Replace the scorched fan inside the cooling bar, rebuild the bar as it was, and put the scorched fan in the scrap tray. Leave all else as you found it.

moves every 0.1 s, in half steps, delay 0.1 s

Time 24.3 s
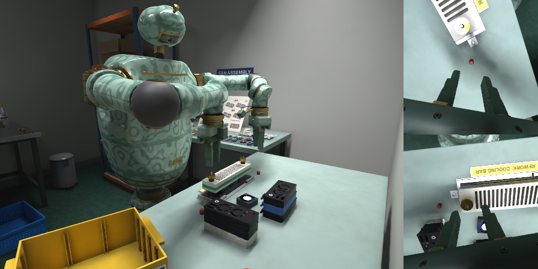C513 R508565426500600500562499578037e477511361 L557566475500600500496500600036e567502547

R496502499500554500500 L476500485500588500500
R496502499500556500500 L476500485500592500500
R496502499500556502500 L476500485500592498500
R498500500500554500500 L476500485500592498500
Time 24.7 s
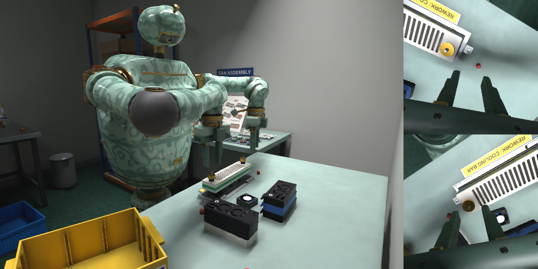C513 R507566426500600501588500547037e476515361 L552566472500600500559500581036e568505543

R498500500500556500500 L476500485500594498500
R498500498500556500500 L475500485500594500500
R498502498500552502500 L476498485500594500500
R498502500500548502500 L476498485500592500500
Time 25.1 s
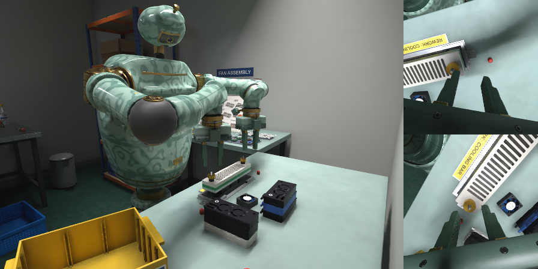C513 R507566425500600500600500508037e476519361 L547566468500600500597500524036e569509538

R498500500500546500500 L476500487500588498500
R498500500500540500500 L478500487498584498500
R498500500500532500500 L482500488500572500500
R498500500500528500500 L485498491500558500500
